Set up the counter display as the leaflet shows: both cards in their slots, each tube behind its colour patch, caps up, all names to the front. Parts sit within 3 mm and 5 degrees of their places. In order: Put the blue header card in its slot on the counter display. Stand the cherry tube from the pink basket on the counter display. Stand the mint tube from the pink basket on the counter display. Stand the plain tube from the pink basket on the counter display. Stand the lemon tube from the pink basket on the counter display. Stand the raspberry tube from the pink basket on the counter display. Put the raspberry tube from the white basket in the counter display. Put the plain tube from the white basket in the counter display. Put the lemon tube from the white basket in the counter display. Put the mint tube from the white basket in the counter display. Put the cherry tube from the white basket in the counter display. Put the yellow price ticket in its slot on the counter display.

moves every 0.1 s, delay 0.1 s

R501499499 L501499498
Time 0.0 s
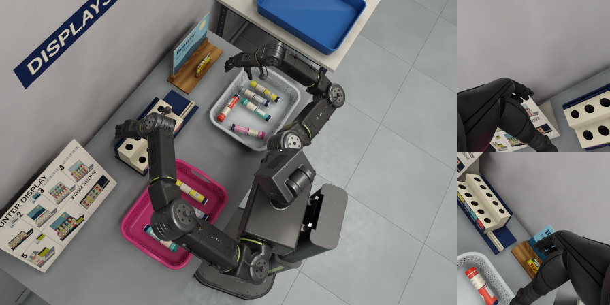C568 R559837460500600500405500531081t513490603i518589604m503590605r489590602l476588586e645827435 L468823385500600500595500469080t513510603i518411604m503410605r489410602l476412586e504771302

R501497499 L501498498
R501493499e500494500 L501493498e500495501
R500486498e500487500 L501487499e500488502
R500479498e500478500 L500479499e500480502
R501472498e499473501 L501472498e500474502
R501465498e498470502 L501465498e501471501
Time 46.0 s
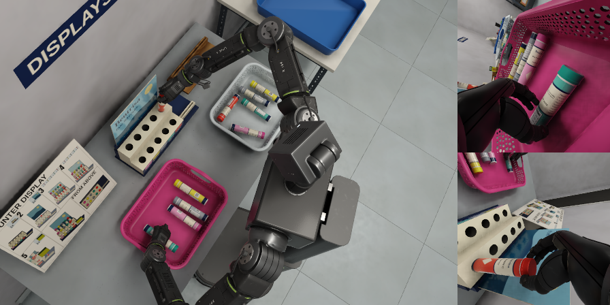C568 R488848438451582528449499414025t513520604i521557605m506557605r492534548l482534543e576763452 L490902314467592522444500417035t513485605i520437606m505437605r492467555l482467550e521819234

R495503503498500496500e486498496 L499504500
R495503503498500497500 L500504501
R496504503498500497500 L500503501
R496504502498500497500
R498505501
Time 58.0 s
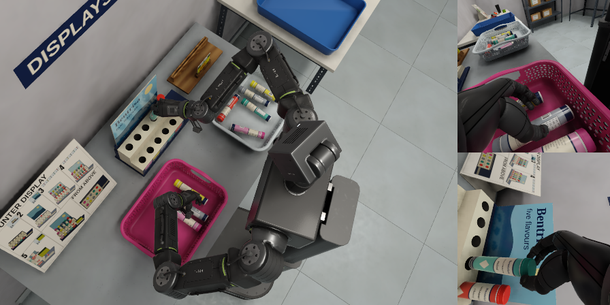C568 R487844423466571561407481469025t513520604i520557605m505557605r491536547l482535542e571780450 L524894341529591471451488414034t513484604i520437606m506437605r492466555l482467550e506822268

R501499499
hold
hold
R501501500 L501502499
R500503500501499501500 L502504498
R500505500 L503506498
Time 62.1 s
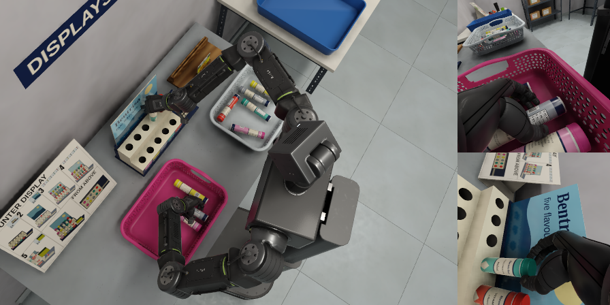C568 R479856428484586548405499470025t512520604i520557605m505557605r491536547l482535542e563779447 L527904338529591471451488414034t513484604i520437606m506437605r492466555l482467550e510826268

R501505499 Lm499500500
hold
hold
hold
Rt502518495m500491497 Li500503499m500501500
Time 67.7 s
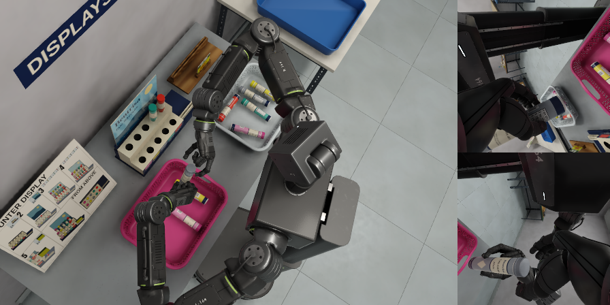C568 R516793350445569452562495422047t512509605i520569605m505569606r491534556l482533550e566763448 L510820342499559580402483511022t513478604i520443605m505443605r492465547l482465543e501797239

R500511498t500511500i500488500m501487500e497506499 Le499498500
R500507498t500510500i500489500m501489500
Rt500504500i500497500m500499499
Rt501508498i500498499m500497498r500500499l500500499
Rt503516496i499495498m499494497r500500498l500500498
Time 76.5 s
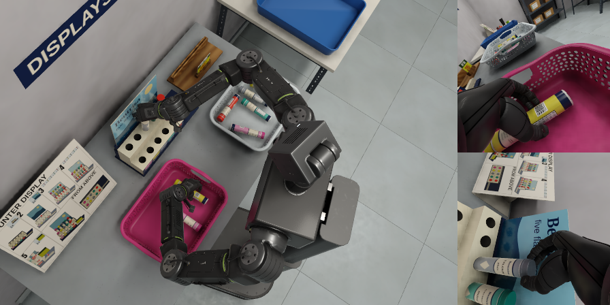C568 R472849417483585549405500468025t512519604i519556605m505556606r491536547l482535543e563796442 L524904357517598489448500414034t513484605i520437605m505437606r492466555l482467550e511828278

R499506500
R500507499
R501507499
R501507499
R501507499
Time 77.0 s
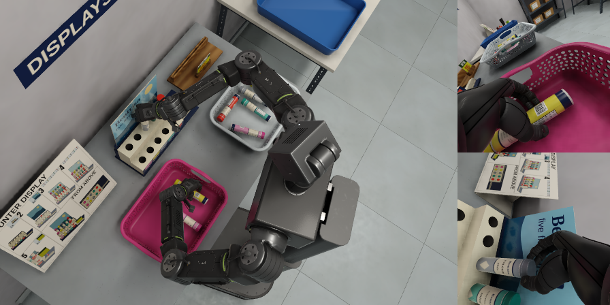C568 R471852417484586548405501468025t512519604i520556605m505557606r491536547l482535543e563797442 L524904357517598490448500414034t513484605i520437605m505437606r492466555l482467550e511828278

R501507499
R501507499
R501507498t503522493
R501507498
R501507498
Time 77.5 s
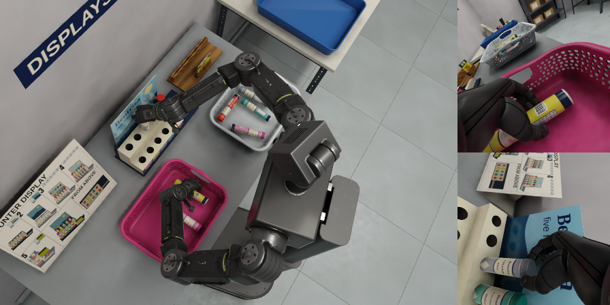C568 R471855417484586548405501468025t512519604i520556605m505557606r491536547l482535543e563799441 L524904357517598490448500414034t513484605i520437605m505437606r492466555l482467550e511828278

R501506499
R500504499
R500502499
hold
hold
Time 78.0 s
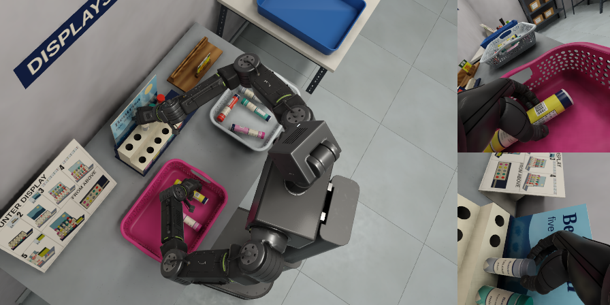C568 R471858417484586548405501468025t512519604i520556605m505557606r491536547l482535543e563800440 L524904357517598489448500414034t513484605i520437605m505437606r492466555l482467550e511828278

R501499499
hold
Rt502519495i499490497m500490497 Lt500498500i500502500m500502500
Rt501509498i499495499m500496499 Lt500493500i500507500m500508500
R501498499t500499500i499500500m500500499 Lt500494500i500511500m500506500
Rt500499500i500501500m500501500 Lt500495500i500506500m500506500
R501497499t500499500i500502500m500502500 Lt500493498i499502499m500504498
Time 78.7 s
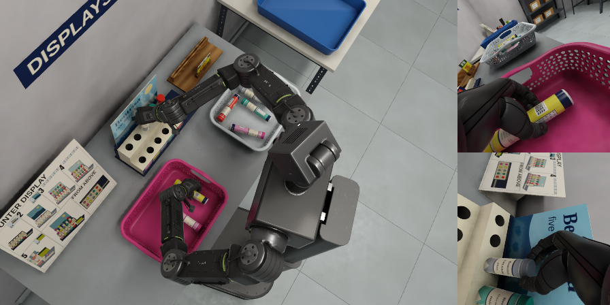C568 R471858417484586548405501468028t512517605i520558606m505558606r491536547l482535543e563800441 L524904357517598490448500414025t513481605i521443606m505443606r492466555l482467550e511828278

R502489497t500499500i500502500m500502500 Lt502481495i498506498m500508497r499500498l500500498
R503478495500499500500t500497500i500504500m500504500 L501499498t503472490i498511496m499512494e498497502
R508467491499494500500t500492500i500509500m500509500r500500503l500499503 L501489499t503473490i498513496m499513494r500500497l501500498e494493498
R514460486497488500500t500489500i500513500m500513500r500499503 L500475499t503473490i498514496m499514494l501500498e488488494
R520460482496483500500t500492500r500498506l500499503 L499458501503502501500r500500498
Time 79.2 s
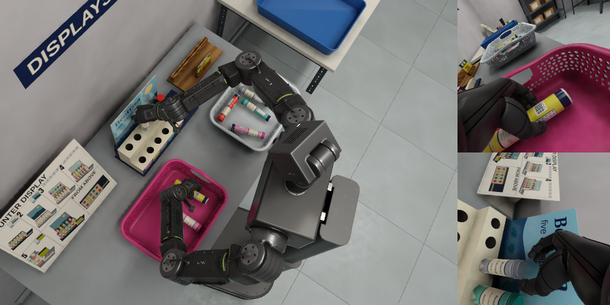C568 R473850415482587547407500463046t512510605i520568606m505568606r491535549l481535545e564796443 L524902357517598490448500414022t513478604i519443605m504444605r492466552l483467548e510826277

R523463480495480500500l501498503 L498445502507504503500r500500498l500500498
R525467479494478500500r500500503l501498503 L498442502512507505500t502473490r500500498l500500498
R525471479494477500500r500500502l501499503 L499445502516509507500
R525473479494476500500 L499453503519511507500r500500498l500500498
R525476480494476500500r500500501 L499460503521512508500
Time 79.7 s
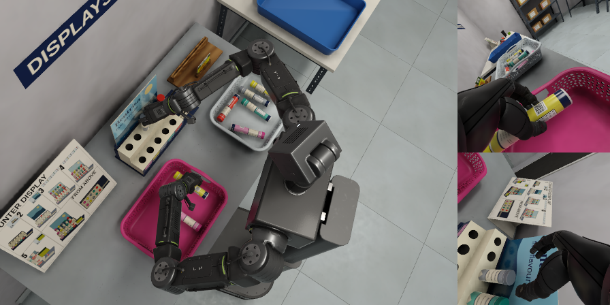C568 R481837408470589534421497439055t512506605i520573606m505573606r491534555l482532549e573788449 L523882359510599503441509420022t513478605i519443605m504444605r492467550l482467545e504820269

R525477480493476500500l500500501 L499467503522512508500
R524478480493476500500 L499470503522512509500
R524478480493476500500 L500473503522512509500t502473490r500499499l500499499
R524478480493476501500 L499474503522512509500
R524479480493476501500 L499476502522512509500
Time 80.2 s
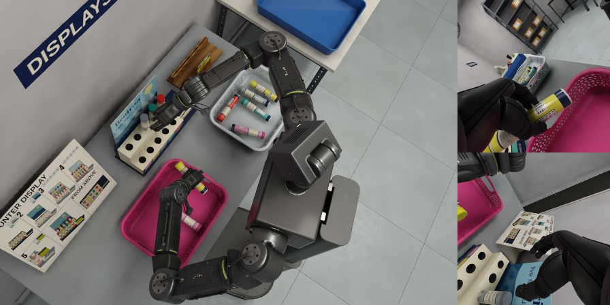C568 R490829400462591516444491418055t512505605i520573606m505573606r491534555l482532550e581781452 L522870361501595531427522435022t513478605i519443605m504444605r492466548l482466543e504818262

R524479480493476501500e511488503 L499477502521512509500
R523480480494476500500 L499478503521512509500r499499499l500499500
R523480480494476500500 L499478503521512509500
R523481479493476500500 L499478503522512509500
R523481479493476500500 L499479503522512509500
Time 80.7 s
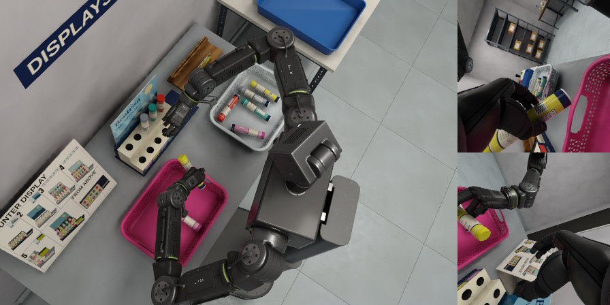C568 R499821392460591496472484405055t512505605i520573606m505573606r491534555l482532550e585778453 L521861364497583556415528455022t513478605i519443605m504444605r491465547l482465543e506819258

R523482479493476501500 L498479503522512509500
R523483479493476501500 L498480503522512509500
R523485479493476500500 L498479504522512509500
R522486479493477500500 L498480504522512508500t501473490r500499500
R521490480494478500500 L498480504520511508500e505506503
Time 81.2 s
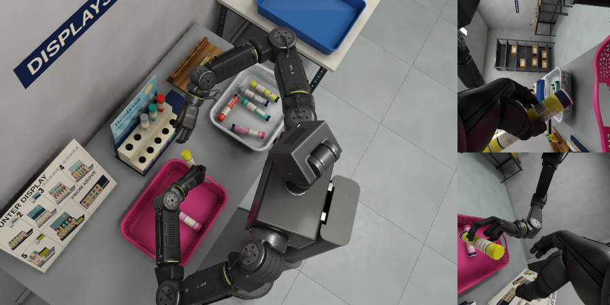C568 R508815384463590476502476403055t512505605i520573606m505573606r491534555l482532550e585779453 L520853366499563577406526477022t512478604i519443605m504444605r491465547l482465543e510822256

R519495480495480500500 L498481504519510508500e504505504
R516505481496484500500 L498481504516509507500
R512514483497489500500 L498480504513507505500
R508516487498493500500 L498483504509505504500
hold
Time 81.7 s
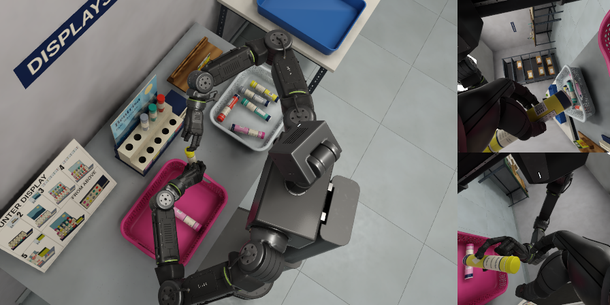C568 R514817378469588465522471407055t512505605i520573606m505573606r491534555l482532550e583782452 L519845368504546588402521493022t512478604i519443605m504443605r491464547l482465543e511824258

hold
R501502498
L501499499501500500500
hold
hold
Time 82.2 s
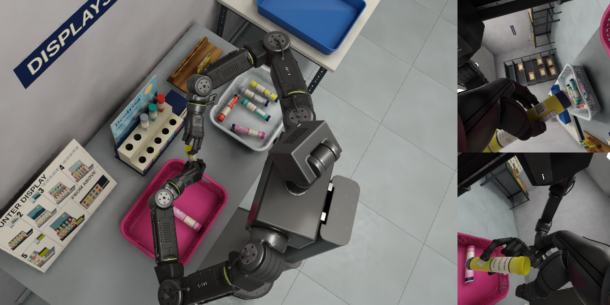C568 R514818377470588464523470407055t512505605i520573606m505573606r491534555l482532550e582783452 L519844369505544589402520495022t512478604i519443605m504443605r491464547l482465543e511824258

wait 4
R501500499
hold
hold
hold
R502503494502498500500t501503500i500497500m500496500
R503507491503496500500t501509500i500492500m500490500
R504509490504496500500t500511500i500489500m500488500
R503508492503497501500t500511500i500489500m500487500
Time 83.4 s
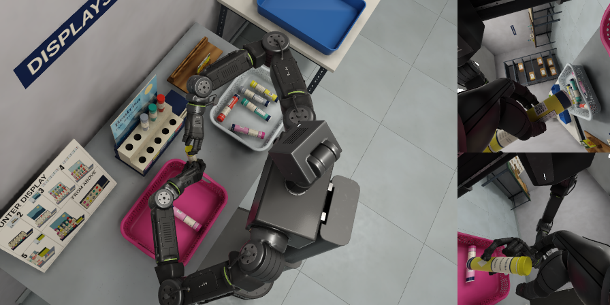C568 R514820376470589465525472407043t513511605i520567606m505566606r491534555l482532550e580783452 L519844369504544590402520495022t512478604i519443605m504443605r491464547l482465543e511824258

R502506495502498501500t500510500i500487500m500487500
Rt500510500i500494500m500493499
R502501499501499500500t500498500i500496500m500499499
Rt501509498i500496499m500494498l500500499
Rt502517495i499492497m500490496r500500498l501500498
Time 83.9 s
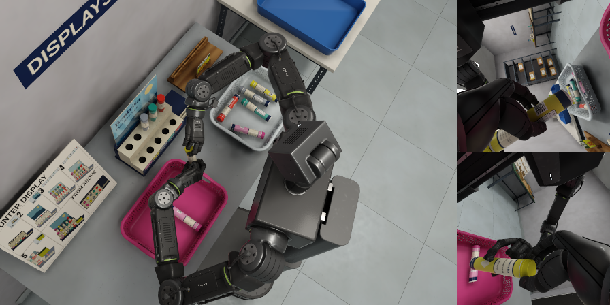C568 R515822374471589466527474407028t512516605i520557606m505557606r491534555l482532550e580784451 L519844369505544590402520495022t512478604i519443605m504443605r491464547l482465543e511824258

Rt503524493i499490497m500488496
Rm500489495r500500498l501501498
Ri498490497r500500498l501500498
Rt502521494r500500498l500500498 Lt500479494i500511497m501510497
Rr500500498l500500498 L501498498t500493498i500504499m500504499
Lt500501500i500499500m499500500
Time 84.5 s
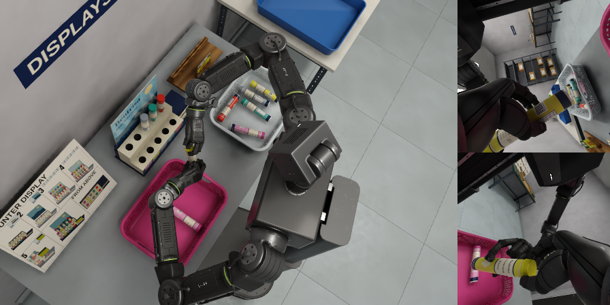C568 R515822374471590466528474407025t513519605i520556605m505556606r491534551l482533546e580784451 L519844369505544590402520495023t512479605i520443605m505443606r491464547l482465543e511824258

Rr500500498l500501498 L501498497i499498500m499499500
L500498495t500501500i499498500m500498500
Rr500501498l500501498 L500495488499500500500t500501500i499497500m500497500
R500500500500501500500 L500493479498499499500t500505500i500495500m500495500r500501501l500500501
R498503506501504501500 L499495470495496498500t500504500i501497500r500501504l500500502
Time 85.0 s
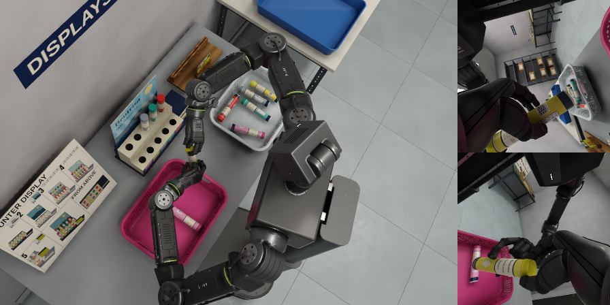C568 R515822375471590466528474407025t513519605i520556605m505556605r492534549l482534543e580784451 L519842366504545589402520494031t512483605i519439606m504439606r491464547l482465543e511823255

R494507512502509502500r500501499l500501499 L499501465491492497500t500502500m501498500r500501503l501502504
R490509516503515504500e513494503 L499508466488489496500r500501505l500501503e502484466
R485510516504520505500 L499514470485487496500t501499500m501500499l501502503
R482509515505523506500 L499518475484486495500r500500504l501501502
R480509514505525506500 L499521479484486495500r500500502l501501502
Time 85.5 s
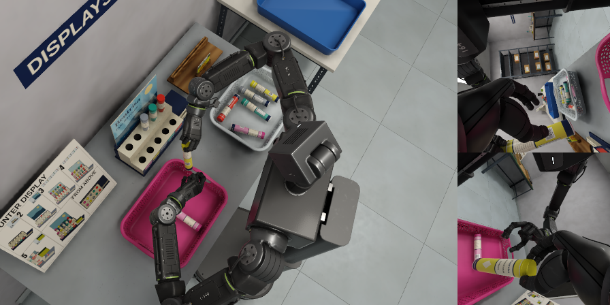C568 R510826380462589476510479403025t513519605i520556605m505556605r492535548l482535543e584782452 L518846354495558581405523478034t512484605i520437606m505437605r492466554l482467548e512817243

R479508513505526506500 L499522481484486495500r500500502
R478508512505526507500 L499523482484486495500l500500501
R478508511505526507500 L499524482483486495500
R478507510505526507500 L499525483483486495500
R478507510505526507500 L499525483483486495500
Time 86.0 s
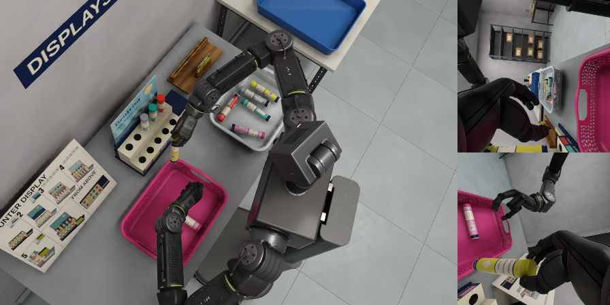C568 R501830386450587498478485404025t513519605i520556605m505556605r492535548l482535543e585782453 L517856346486575565413522455034t513484605i520437606m505437605r492466556l482468550e512814238

R477507509505526507500 L498525484484486495500
R477507510505526508500 L499526485484486495500
R476507510505526508500 L498527485483485495500
R476507510505527508500 L498528485483485495500
R475507510505527508500 L498529485483486495500
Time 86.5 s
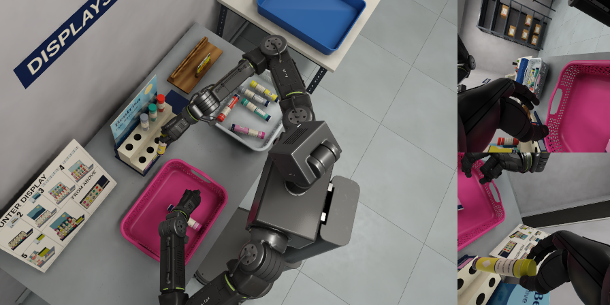C568 R492833391447582521449488415025t513519605i520556605m505556605r492535548l482535543e581789451 L516867340482588543425516435034t513484605i520437606m505437605r492466556l482468550e513813237

R475508511506527508500 L498530486483486495500
R474509511506527508500 L497532487483486496500
R474510511506527507500 L497534488484486496500
R474511511505526507500 L497536489486487496500
R475512511505524507500 L497538491488490497500
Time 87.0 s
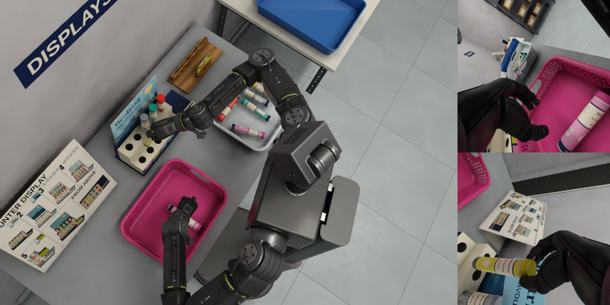C568 R482836395450576542426488434025t513519605i520556605m505556605r492535548l482535543e575798446 L515878335482596522438506422034t513484605i520437606m505437605r492466556l482468550e514816238

R477515511504521506500 L497538494491493498500
R479518510504516505500e482518483 L497534498495496499500
R482519510t501522493i499490497m500490497r500501499e486513486 L497529500
R488515507502506502500 L499519500499499500500
L500510500
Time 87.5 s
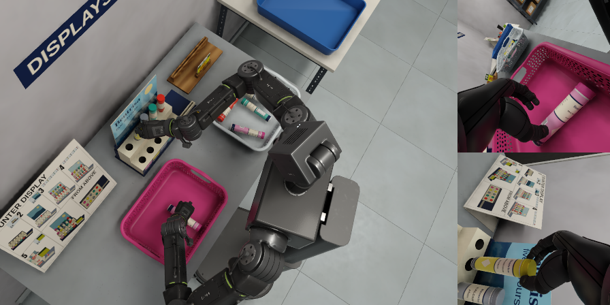C568 R473843400457571557413486453025t513519604i520556605m506557606r492536547l482535542e567808438 L513892333483598511445500417034t513484605i520437606m505437605r492466556l482468550e516821243

Rt501521494m499488496
hold
hold
hold
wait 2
R501499500
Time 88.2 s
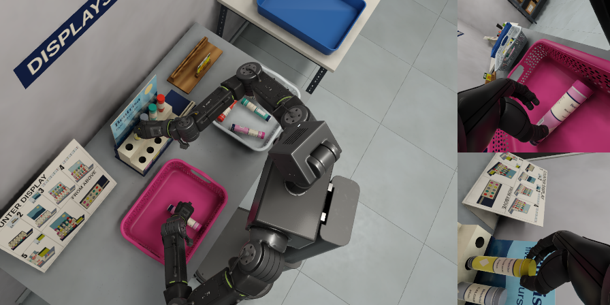C568 R473844401458570557413485454025t513519604i521556605m505557607r492536547l482535542e566808438 L513893333483598511445500417034t513484605i520437606m505437605r492466556l482468550e516821243

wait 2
R501500500501499500500 L500501500
R501501500502497500500 L500503500
R501502500504495501500 L500505501
R502502500505493501500 L500506501
R502503500504494501500 L500507501
R502504499503496501500 L499507501
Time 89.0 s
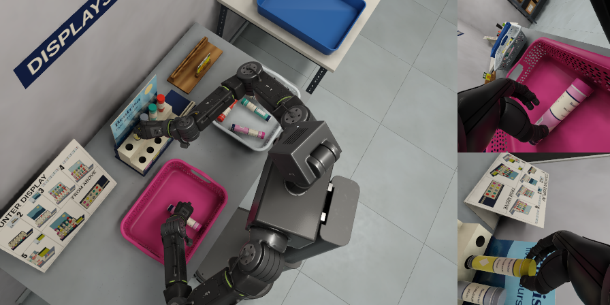C568 R472845401455568558415487450025t513519604i521556605m505557607r492536547l482535542e567808438 L513895333483598511445500417034t513484605i520437606m505437605r492466556l482468550e516822244

R501504499501498500500 L499507501
R502502498500499499500 L499507501
R502500498498500497500 L500507501
R502498499497500496500 L500507500
R500498501497500495500 L500506500
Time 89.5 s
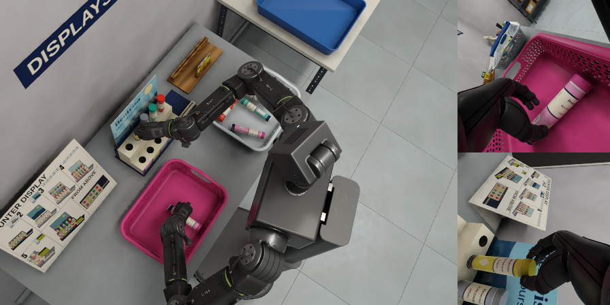C568 R473846401454568557416488446025t513519604i521556605m505557607r492536547l482535542e568808438 L512898334483598511445500417034t513484605i520437606m505437605r492466556l482468550e516823246

R497499502497500495500 L500505500
R495499503497500495500 L500505500500499500500
R494499504496500495500 L500504500
R494499504496500495500 L500504500
R495500504496500495500 L501503500
